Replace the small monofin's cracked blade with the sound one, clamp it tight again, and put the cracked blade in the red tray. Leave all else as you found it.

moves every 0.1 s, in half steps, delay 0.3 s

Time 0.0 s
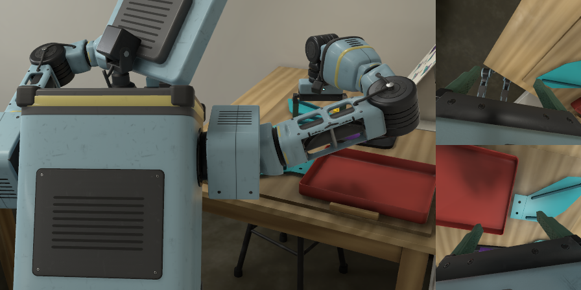C527 R563639547500600500400500509110e583595474 L459638567499600500600501492110e383594563

hold
B500501499
B501503498
B503505495
B504508493
B505511490
B507514488
B508516485
B509518483
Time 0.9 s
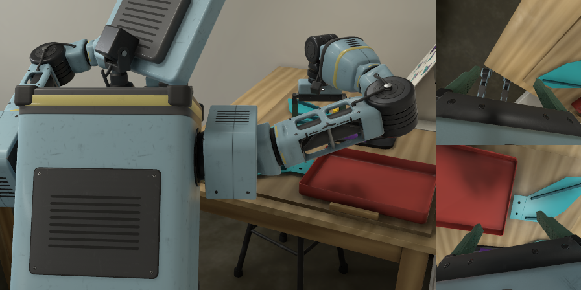C527 R562639547500600500401500510110e581595473 L459638568499600500600501490110e383594565

B510521481
B511523480
B512525477
B514527475
B515529473
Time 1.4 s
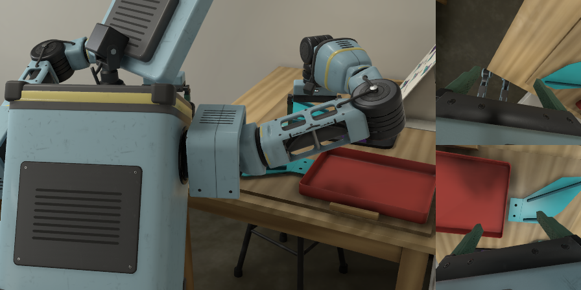C527 R558639545500600500401500516110e573595470 L456638572499600500599501485110e380594574

B516531472
B516532471
B517534469
B518535468
B518536467
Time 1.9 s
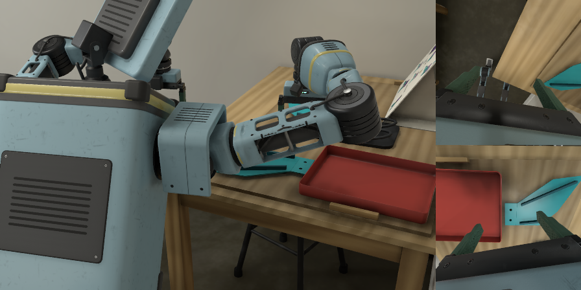C527 R551639542500600500403500526110e559595466 L452638579499600500597501475110e377594588

B519537466
B520538465
B520539465
B520539464
B520539464
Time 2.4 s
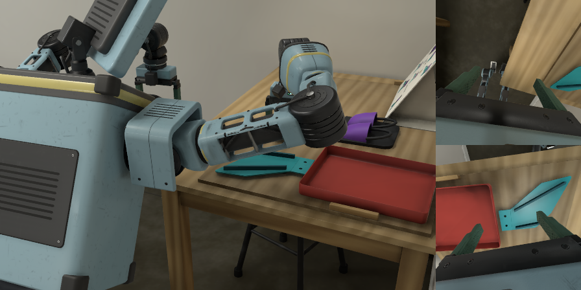C527 R543639540500600500407500537110e541595464 L449638589499600500593501464110e375594607

B520539464
B520539464
B520539464
B520539465
B519538466
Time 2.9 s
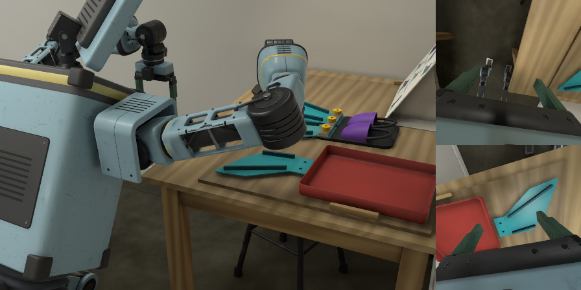C527 R532639539500600500413500549110e521595463 L446638600499600500587501451110e376594628

B519537466
B518536467
B518535468
B517533469
B516532470
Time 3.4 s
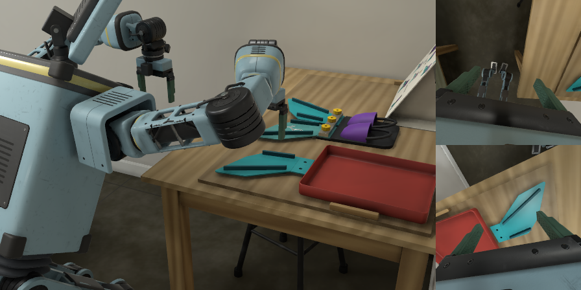C527 R522639539500600500420500560110e501595466 L445638611499600500580501440110e379594648

B515531472
B514529474
B513526476
B512524478
B511523480
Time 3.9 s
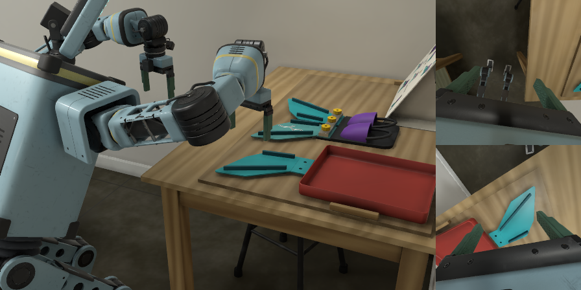C527 R514639540500600500428500569110e484595470 L445638620499600500573501431110e384594665

B510521481
B509518483
B508515486
B506513489
B505510491
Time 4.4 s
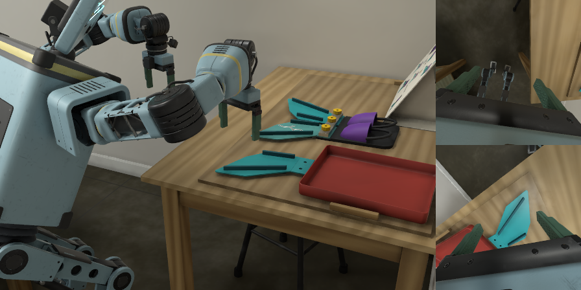C527 R508639542500600500434500575110e472595474 L446638627499600500567501426110e389594676

B504507493
B502505495
hold
hold
hold
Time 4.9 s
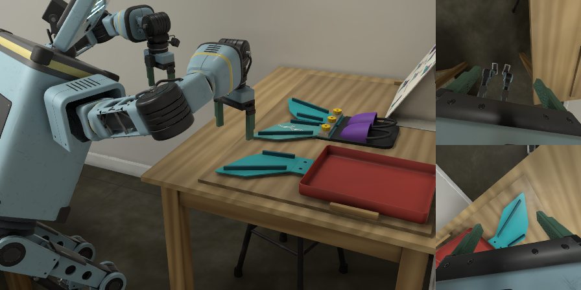C527 R505638542500600500437500578110e467595476 L447638631499600500564501423110e391594682

hold
hold
hold
hold
B501500499
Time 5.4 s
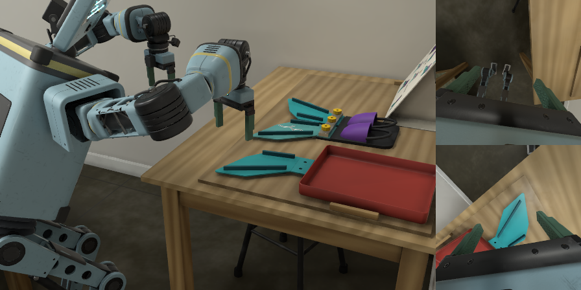C527 R505639542500600500437500578110e466595476 L447638631499600500563501423110e392594682

B503503494
B508506486
B513510476
B518514468
B522517460
B527520453
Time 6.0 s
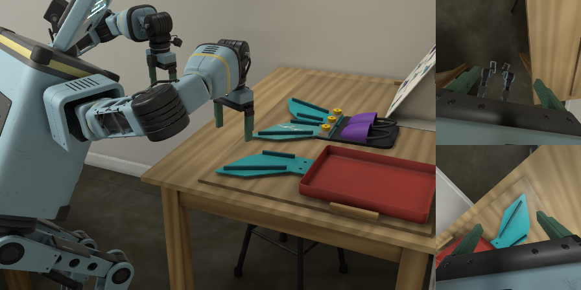C527 R504639540500600500439500580110e465595476 L449638630499600501561501421110e394594683

B531522446
B534524440
B537527434
B540529429
B543530425
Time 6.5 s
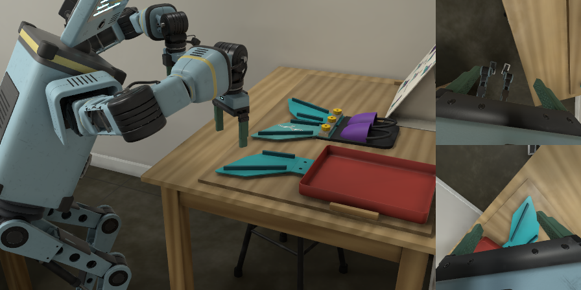C527 R502639532500600500454500589110e453595475 L463638631499600501547501412110e416594692

B545531422
B547532420
B547532418
B547532418
B547532418
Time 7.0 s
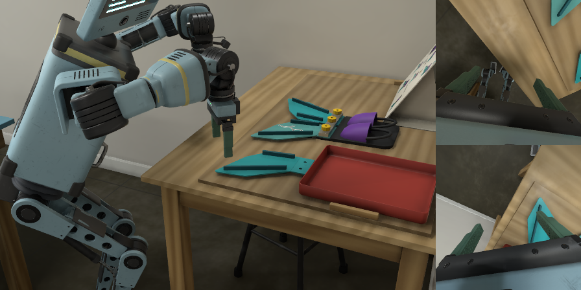C527 R496639520500600500480500598110e433595479 L485638625500600501520501402110e456594697

B547532419
B545531421
B543530425
B540529429
B538527434
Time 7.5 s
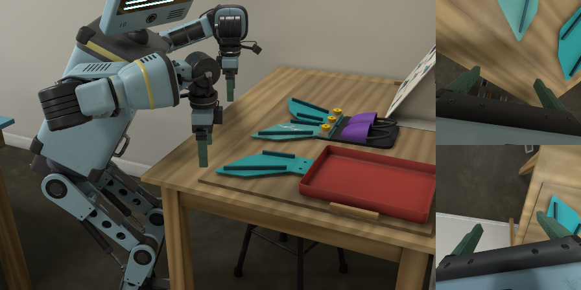C527 R485639509500600500511500599110e413595489 L507638613500600501490501401110e501594690

B535525439
B531522445
B527520452
B522517460
B518514468
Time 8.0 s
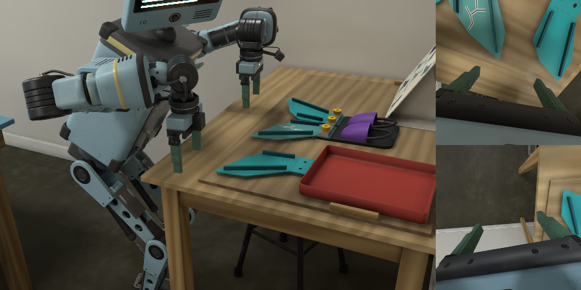C527 R474639503500600500536500593110e398595502 L521639598500600501465501406110e536594673

B513510476
B508506484
B504503492
hold
hold
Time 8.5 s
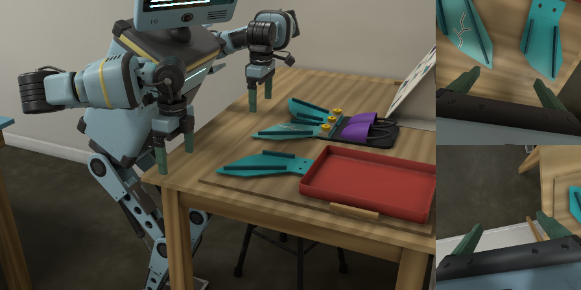C527 R468639501500600500547500588110e392595511 L527639589500600501453501412110e552594661

hold
hold
L523506518500502500460
L549514537497504501460
L569518551497506501460
L578520558500508500460
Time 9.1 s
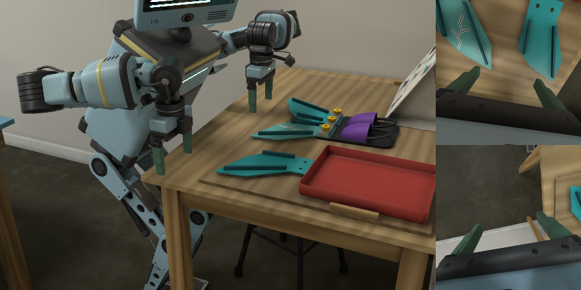C527 R467639501500600500548500588110e392595512 L527638588500600501453501412110e554594659

L579522560501508498469
L579522560500508500500
L581522561500508500500e517520569
L581522561502508501500e511514567
L581520561501508498500
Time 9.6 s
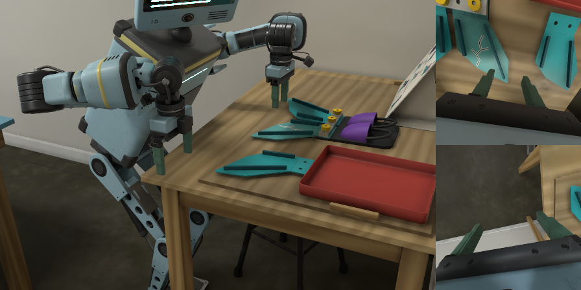C527 R467639501500600500548500588110e392595512 L545643601500600500447500415048e562600676

L581520561501508498500
L581522561500508500500
L581522561500508500500
L581522561501508498500
L581522559501508498500
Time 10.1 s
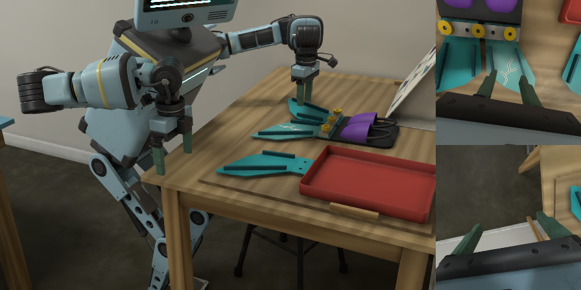C527 R467639501500600500548500588110e392595512 L567649617500600500441500419046e565606694

L578520558501506498500e497510535
L573518554501506498500e496506530
L563516546500506500500e497506522
L549514537500504500500
L527508522501502498500
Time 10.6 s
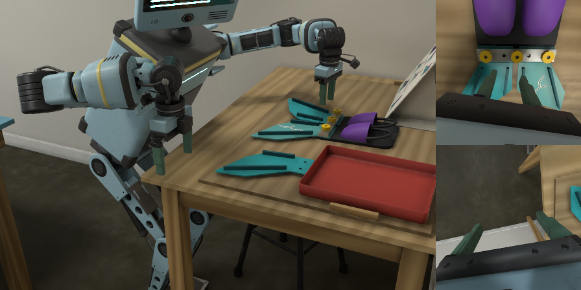C527 R467639501500600500548500588110e392595512 L589655633500600500435500424046e566611706

L508502507
hold
L501500498500500500500
hold
hold
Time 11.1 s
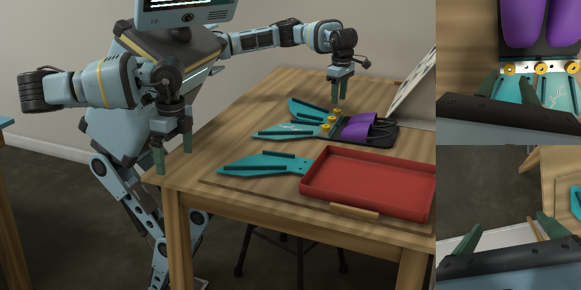C527 R467639501500600500548500588110e392595512 L600658641500600500433500426046e565612709

L499526497500502500500
L497552495500504500500
L499554497
L501540498
L500522500
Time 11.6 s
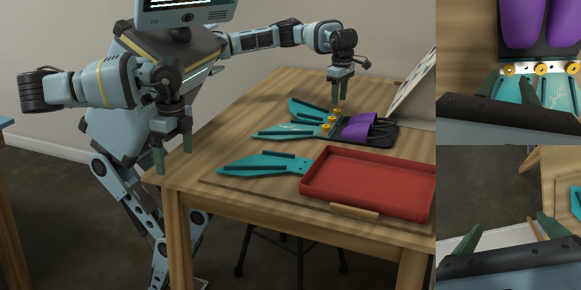C527 R467639501500600500548500588110e392595512 L600660641500600500432500427046e565613709

hold
hold
L500500500500500500460
L500500500500500500460
L500500500500500500460
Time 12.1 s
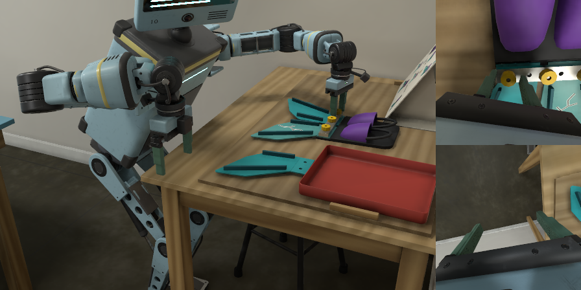C527 R467639501500600500548500588110e392595512 L599669640500600500431500427046e566617709

L500500500500500500469
hold
hold
L500500500500452500500
L500500500500404500500
L500500500499388502500e501496498
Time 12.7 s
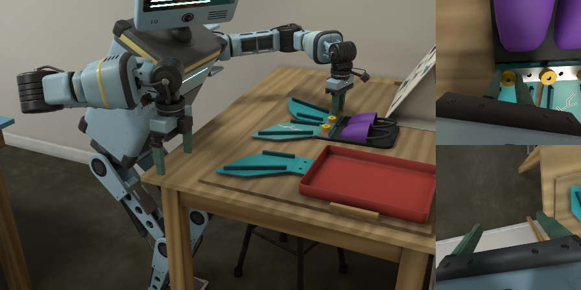C527 R467639501500600500548500588110e392595512 L599669640500600500431500427028e566617709

L500502500499386502500
L500502500499386502500
L500502500499386502500
L500502500499386502500e500496500
L500502500500386500500
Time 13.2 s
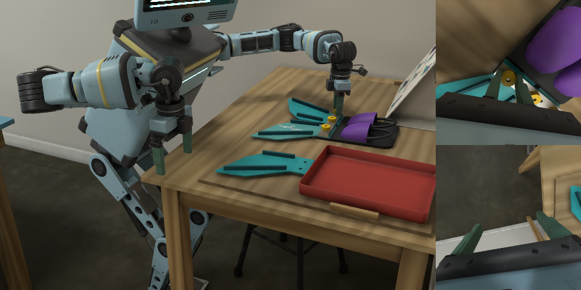C527 R467639501500600500548500588110e392595512 L599669640500600500512500401028e566617709

L500502500500386500500
L500502500499386502500
L501502498499386502500e501496498
L501502498499386502500
L501502498499386502500
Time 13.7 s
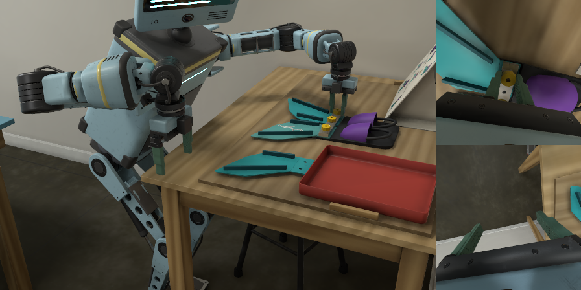C527 R467639501500600500548500588110e392595512 L599669640500600500593500462028e566616709

L501504498497386501500
L501504498497384501500e500496500
L501504498499384502500
L501504498499386502500
L501504498497386501500
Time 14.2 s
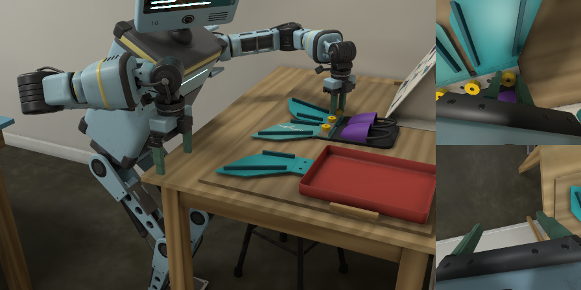C527 R467638501500600500548500588110e392596512 L599669640500600500578500563027e566616709

L503504499498386499500e500494500
L502504501500386500500
L502504501499386502500
L500504500497386501500
L500504500500386500500
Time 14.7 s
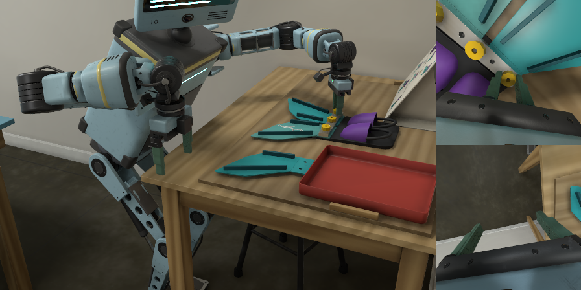C527 R467638501500600500548500588110e392595512 L599669640500600500482500598027e565615709

L500504500500386500500e501496498
L500504500499392502511
L500504500500462500500
L502500501500552500500
L500496500500602500500e501498498
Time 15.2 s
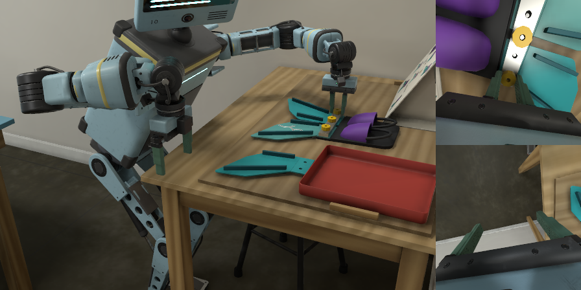C527 R467639501500600500548500588110e392595512 L599669640500600500405500532028e565614709

L500496500501614498500
L500498500501614498500
L500498500500614500500
L500498500500614500500e500500500
L500500500501614498500
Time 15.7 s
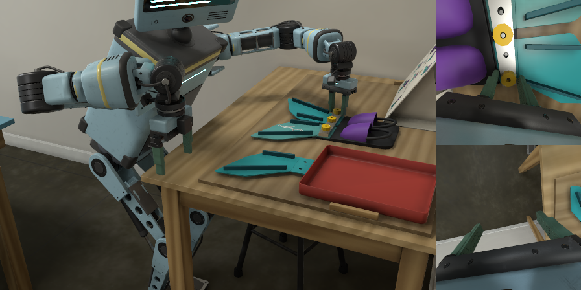C527 R467639501500600500548500588110e392595512 L599669640500600500440500580038e565614709

L500500500501614498500
L500500500500614500500
L502500501500614500500
L500500500501614498500e500496500
L500500500501614498500
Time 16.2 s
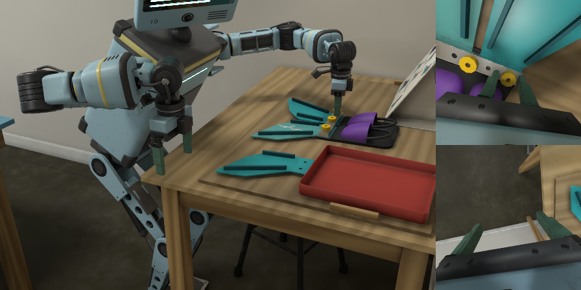C527 R467639501500600500548500588110e392595512 L599668640500600500541500591038e566615709

L500500500500614500500
L500500500500614500500
L500500500500614500500
L500500500500614500500
L500500500501614498500e500498500
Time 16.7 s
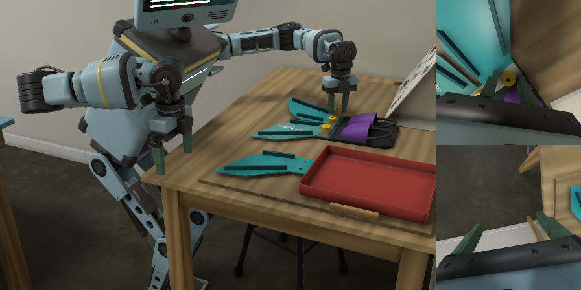C527 R467639501500600500548500588110e392595512 L599669640500600500600500509038e566616709

L500500500501614498500
L500500500500614500500
L500502500500614500500
L500500500501614498500
L500500500501614498500e500496500
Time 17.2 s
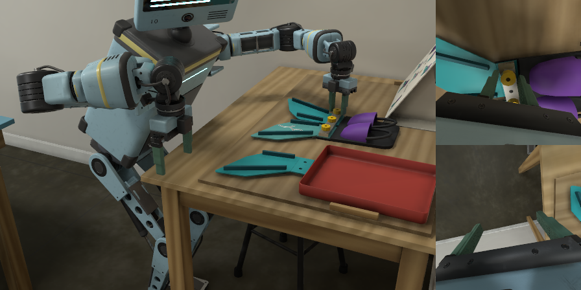C527 R467639501500600500548500588110e392595512 L599668640500600500555500417038e566616709

L500500500500614500500
L500498500500614500462
L500500500500554500500
L500500500500462500500
L500502500500404500500
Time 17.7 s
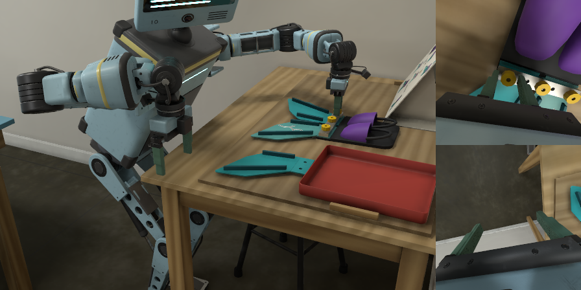C527 R467639501500600500548500588110e392595512 L599668640500600500454499411037e566617710

L500502500500388500500e501496498
L500502500500386500500
L500502500499386502500
L500504500499386502500e500498500
L500504500499386502500
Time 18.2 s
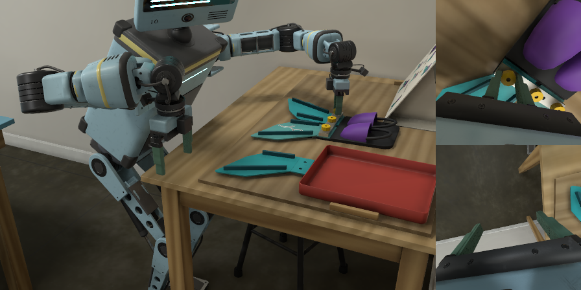C527 R467638501500600500548500588110e392595512 L599668640500600500503500400028e566617710

L500504500499386502500
L500504500499386502500e500496500
L500504500499386502500
L500504500499386502500
L500504500499386502500
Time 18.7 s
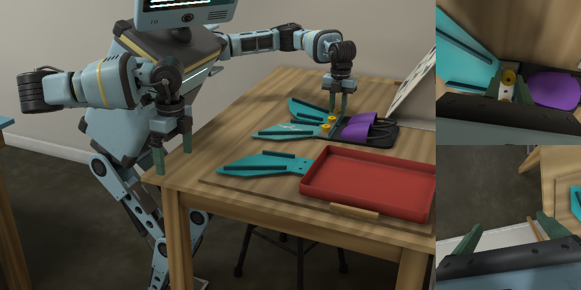C527 R467639501500600500548500588110e392595512 L599668640500600500589500455028e566617709

L500504500499386502500
L500504500499386502500e500496500
L500504500499384502500
L500504500497384501500
L500506500497386501500
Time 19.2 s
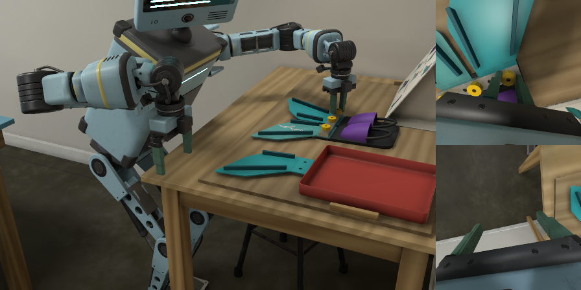C527 R467639501500600500548500588110e392595512 L599668640500600500583500556028e566616709

L500506500497386501500e500494500
L500506500499386502500
L500506500497386503500
L500506500497386503500
L500506500497386501500
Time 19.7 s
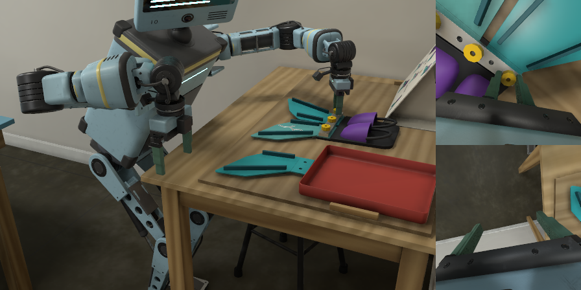C527 R467638501500600500548500588110e392595512 L599668640501600501490500600028e565615709

L500506500499386502500e501496498
L500506500497386501500
L500506500497406501500
L500506500500452500500
L500506500500486500500
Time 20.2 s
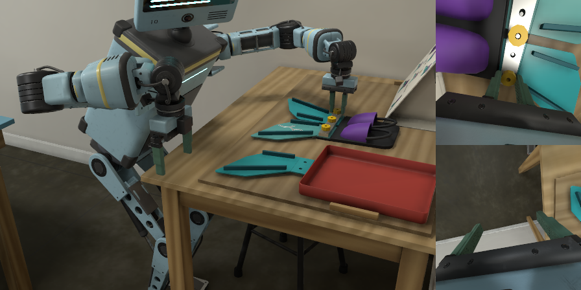C527 R467639501500600500548500588110e392595512 L599668640500600500408500540028e565614709

hold
hold
L500504500500548500510
L500504500500596500500
L500500500501614498500e499498502
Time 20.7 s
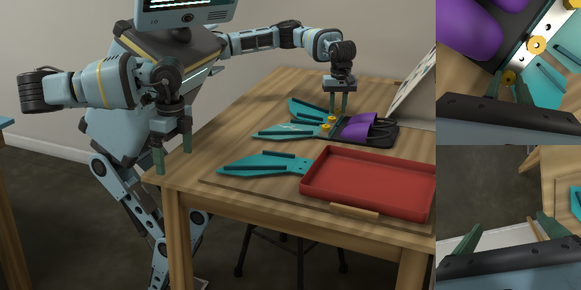C527 R467639501500600500548500588110e392595512 L599668640500600500400500508028e565613709

L500498500501616498500
L500498500500614500500
L500498500500614500500
L500498500501614498500
L500500500501614498500e500498500
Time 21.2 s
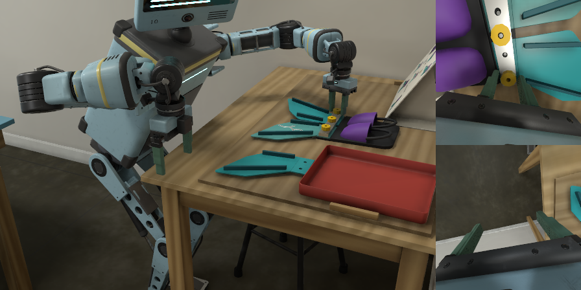C527 R467639501500600500548500588110e392595512 L599668640500600500443500582038e565614709

L500500500501614498500
L501498498500614500500
L500500500500614500500
L500502500501614498500
L500500500501614498500e499502502
